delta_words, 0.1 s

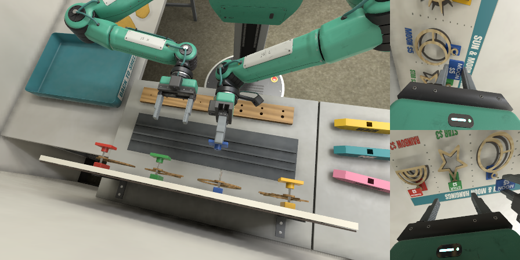R -152 572 240, -21 -1 -98, 98 0 -21, 80. L -14 571 161, -20 0 -98, 1 -100 0, 33. Base. Camera 837, -13 94 32, 99 14 0

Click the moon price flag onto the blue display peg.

R right 0 tipaway 0 L left 2 near 10 tipaway 0 close 10 B500500500
